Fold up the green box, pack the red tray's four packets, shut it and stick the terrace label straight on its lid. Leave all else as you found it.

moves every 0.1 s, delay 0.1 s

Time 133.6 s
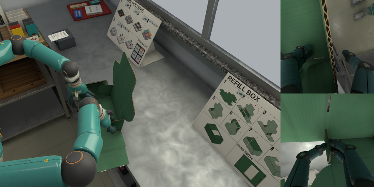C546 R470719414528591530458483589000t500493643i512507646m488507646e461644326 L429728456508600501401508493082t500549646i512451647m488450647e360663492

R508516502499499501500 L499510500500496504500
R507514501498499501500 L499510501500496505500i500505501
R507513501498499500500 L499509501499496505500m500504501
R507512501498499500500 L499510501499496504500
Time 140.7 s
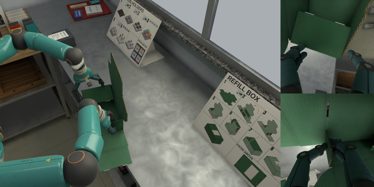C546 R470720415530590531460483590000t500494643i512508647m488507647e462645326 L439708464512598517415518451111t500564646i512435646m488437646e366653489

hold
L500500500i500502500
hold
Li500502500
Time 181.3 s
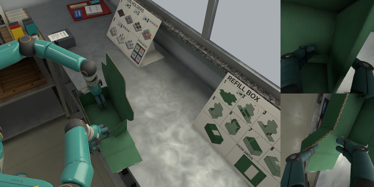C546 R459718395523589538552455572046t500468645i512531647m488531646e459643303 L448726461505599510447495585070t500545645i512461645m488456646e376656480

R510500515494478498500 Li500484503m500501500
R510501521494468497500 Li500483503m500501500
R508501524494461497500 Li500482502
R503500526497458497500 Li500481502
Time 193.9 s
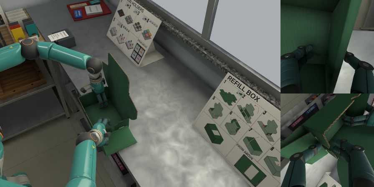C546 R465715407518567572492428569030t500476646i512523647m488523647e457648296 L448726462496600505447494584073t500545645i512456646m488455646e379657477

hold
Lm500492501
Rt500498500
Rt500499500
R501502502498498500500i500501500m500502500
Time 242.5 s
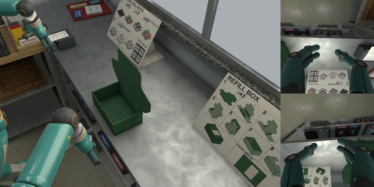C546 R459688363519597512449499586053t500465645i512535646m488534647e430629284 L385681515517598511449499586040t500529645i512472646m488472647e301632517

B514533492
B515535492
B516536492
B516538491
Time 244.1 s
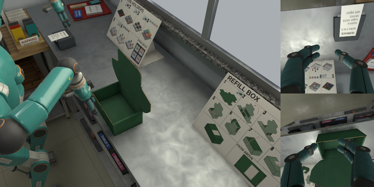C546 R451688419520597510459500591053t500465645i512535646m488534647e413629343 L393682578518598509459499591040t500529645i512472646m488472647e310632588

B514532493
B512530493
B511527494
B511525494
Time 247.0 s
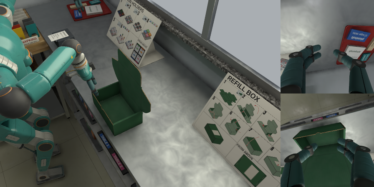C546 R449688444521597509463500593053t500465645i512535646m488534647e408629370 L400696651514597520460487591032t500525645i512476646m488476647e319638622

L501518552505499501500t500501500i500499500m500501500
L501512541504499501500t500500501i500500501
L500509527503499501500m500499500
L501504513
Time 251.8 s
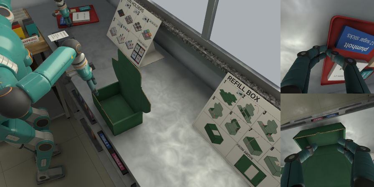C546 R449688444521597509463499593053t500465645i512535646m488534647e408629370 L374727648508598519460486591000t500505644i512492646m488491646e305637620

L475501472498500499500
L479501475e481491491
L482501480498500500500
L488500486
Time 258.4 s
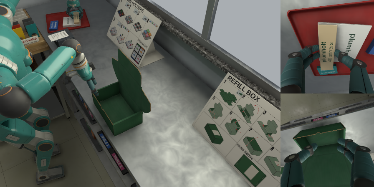C546 R449688444521597509463500593053t500465645i512535646m488534647e408628370 L386721666498599515401500484035t500526645i512474646m488474646e323643623

Lt500501500i500499500m500499500
Lt500502500i500498500m500498500
Lt500503500i500497500m500497500
Lt500504500i500496500m500496500
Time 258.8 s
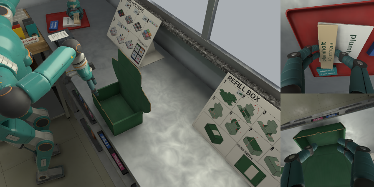C546 R449688444521597509463500593053t500465645i512535646m488534647e408628370 L386722666498599515401500483039t500528645i512472646m488472646e324643623

Lt500503500
Lt500503500
Lm500498500
Li500499500
Lt500501501
Lt500501501
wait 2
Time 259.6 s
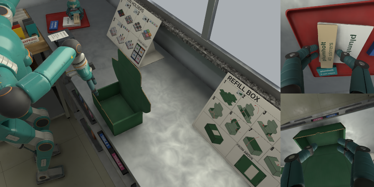C546 R449688444521597509463500593053t500465645i512535646m488534647e408628370 L386722666498599515401500483048t500533646i512468646m488468646e324643623

L500496500m500499501
L500490500
L498482500
L495476499t500502500i500498501m500499500
L483478496
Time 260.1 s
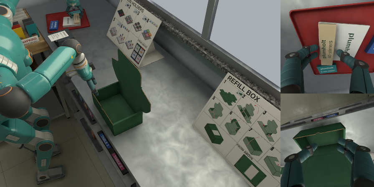C546 R449688444521597509463500593053t500465645i512535646m488534647e408628370 L385718666498599515401500483049t500533646i512468646m488467647e322642623

L469484491499501500500t500502500i500498500m500498500
L455491488t500503500i500497500m500497500
L445496486499501500500t500502500i500498500m500498500
L442499486499501500500t500505500i500495500m500496500
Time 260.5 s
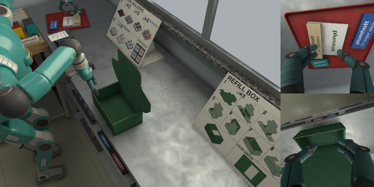C546 R449688444521597509463499593053t500465645i512535646m488534647e408628370 L373711663498599515401500484053t500535646i512466647m488466647e309636621

L444499486499501500500t500502500i500498500m500498500e453486480
L455500488498501500500t500504500i500496500m500496500e462491482
L468500491
L483500496
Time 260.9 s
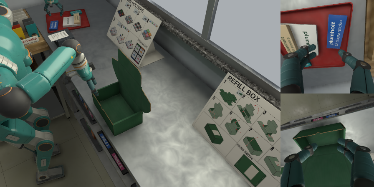C546 R449688444521597509463499593053t500465645i512535646m488534647e408629370 L350710657499599514401501486059t500539646i512462647m488463647e289630613

L494500499
L499500500
hold
L500501500
L500506499
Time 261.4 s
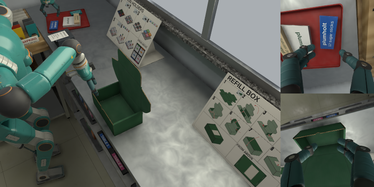C546 R449688444521597509463500593053t500465645i512535646m488534647e408628370 L346710656498599513401500486063t500541646i512460647m488461647e286629611

L500513498
L500521497
L500527496
L500528497
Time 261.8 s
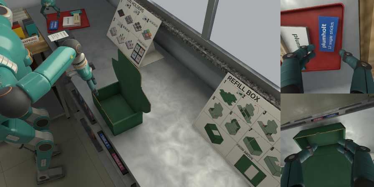C546 R449688444521597509463500593053t500465645i512535646m488534647e408628370 L346715655498599513401500486063t500541646i512460647m488461647e287629612

L500524499
L500518500
L500512499t500497500i500503500m500503500
L499506499t500490500i500510500m500505500
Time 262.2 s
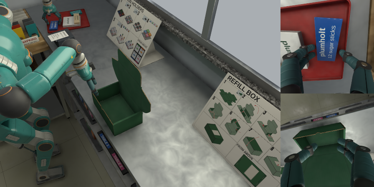C546 R449688444521597509463500593053t500465645i512535646m488534647e408628370 L346726654498599513401500486063t500541646i512460647m488461647e291631614

L497503499t500495500i500505500
Lt500495500i500505500m500505500
L497503500t500499500i500505500m500501500
hold
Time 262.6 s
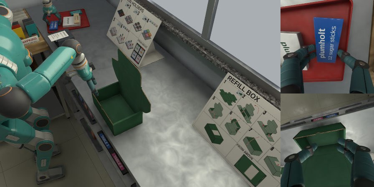C546 R449688444521597509463499593053t500465645i512535646m488534647e408628370 L346727654500599513401502486054t500535646i512463646m488464647e290631614

hold
L497496500
L498488500
L505475503t500497500i500501500m500502500
L512468507t500491498i500504499m500506499
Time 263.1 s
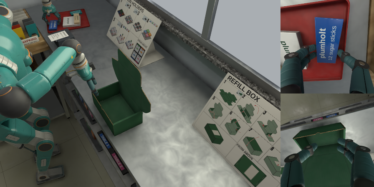C546 R449688444521597509463500593053t500465645i512535646m488534647e408628370 L345725654499599513401501486053t500535646i512465647m488464647e289630613

L526475515501500500500t500486497i500507499m500510499
L538488521t500486496i500510498m500511498
L543498524501500501500t500486497i500509499m500513498
L539504522502499501500m500515497
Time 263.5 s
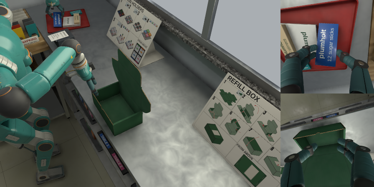C546 R449688444521597509463500593053t500465645i512535646m488534647e408628370 L355715660499599514401501486048t500531645i512469646m488464647e295632616

L526512514t500487497m500516497
L512517507
L504516503
L501511501t500491498i500505499m500507499
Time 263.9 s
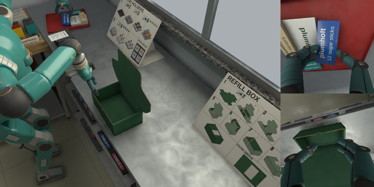C546 R449688444521597509463500593053t500465645i512535646m488534647e408628370 L367719666498599515401500485044t500530645i512469646m488469646e308637621

L501508500t500498500i500502500m500499501
Lt500502500i500500499m500494501
Lt500503500i500498500m500492501
L500504500t500504500i500496500m500491501
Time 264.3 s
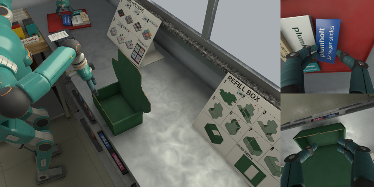C546 R449688444521597509463499593053t500465645i512535646m488534647e408628370 L367721667498599516401501484045t500531645i512470646m488470646e308637621

Lt500504500i500494501m500491501
Lt500508500i500489501m500494500
Lt500508500i500490501m500498500
Lt500506500i500494500m500500499
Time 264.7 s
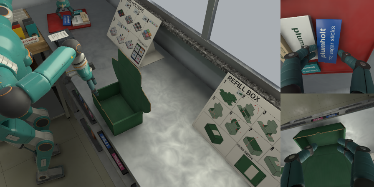C546 R449688444521597509463500593053t500465645i512535646m488534647e408628370 L367722667498599515401500485058t500537645i512464646m488460647e309638621

Lt500501500i500499500
hold
hold
L500494500
L500488500i500499500m500499500
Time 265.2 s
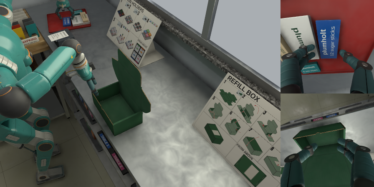C546 R449688444521597509463500593053t500465645i512535646m488534647e408628370 L367722667498599515401500485065t500542645i512460646m488460646e309638621

L500480500500502500500
L500476499499507500500t500504500i500496500m500496500
L500480498498518501500t500506500i500494500m500494500
L499487498497529502500t500504500i500497500m500496500
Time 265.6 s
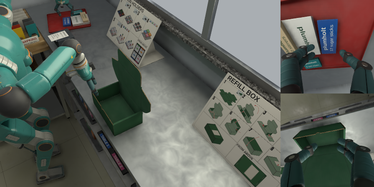C546 R449688444521597509463500593053t500465645i512535646m488534647e408628370 L367714666499599515401500489066t500542645i512459647m488459646e306636620

L499493497497539502500t500510500i500490500m500490500
L499498496496546502500t500504500i500496500m500496500
L499500496497549502500t500511500i500489500m500489500
L500499496498549501500t500503500i500497500m500497500
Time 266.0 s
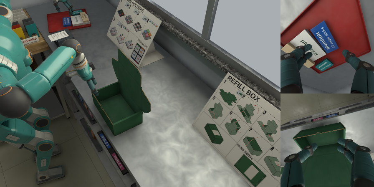C546 R449688444521597509463500593053t500465645i512535646m488534647e408628370 L367710665503599510409498542083t500551645i512451647m488451647e304635619

L500499496498548500500t500511500i500490500m500490500
L499499496498545499500t500503500i500498500m500498500
L499499497499536499500t500510500i500491500m500491500
L500500498500524499500t500515499i500488500m500488500
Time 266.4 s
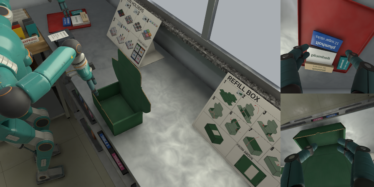C546 R449688444521597509463500593053t500465645i512535646m488534647e408628370 L367710663508600504458500591099t500559646i512443647m488443647e303634619

L500500500500512499500t500513500
L500500500t500507500i500490499m500490499
L500500500500501500500t500502500m500495500
Lt500501500i500497500
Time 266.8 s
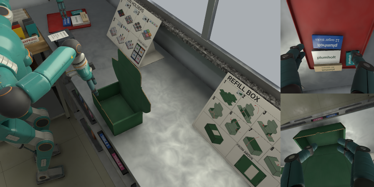C546 R449688444521597509463500593053t500465645i512535646m488534647e408628370 L367710663510600502479500598125t500572645i512431647m488431647e302634619

hold
L500501500
L499507500
L499515500
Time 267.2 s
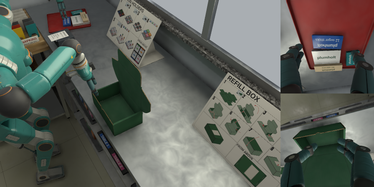C546 R449688444521597509463500593053t500465645i512535646m488534647e408628370 L367710663509600502480500598126t500574645i512428647m488428647e303634619

L500523501
L500528501500499500500
L500528501
L500523500
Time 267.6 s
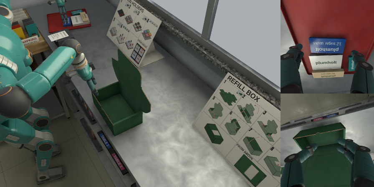C546 R449688444521597509463500593053t500465645i512535646m488534647e408628370 L367719663509600502479500598126t500574645i512428647m488428647e305636620

L499516500
L499510500
L500505500
hold
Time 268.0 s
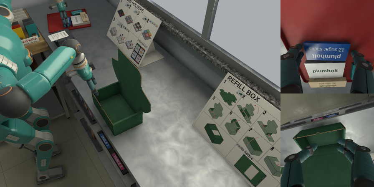C546 R449688444521597509463500593053t500465645i512535646m488534647e408628370 L367727663509600502479500598126t500574645i512428647m488428647e306638621

hold
Lt500491500i500508500m500508500
Lt500487500i500512500m500512500
Li500511500
Lt500500501i500501500m500499500
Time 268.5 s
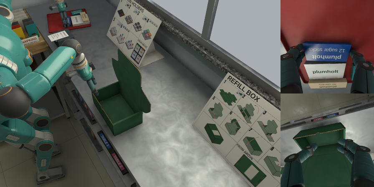C546 R449688444521597509463500593053t500465645i512535646m488534647e408628370 L367727663509600502479500598115t500566646i512434647m488435647e307638621

Lt500495503i500502502m500502502
Lt500489504i500506503m500507503
Lt500487502i500509502m500509502
Lt500487501i500511502m500510501
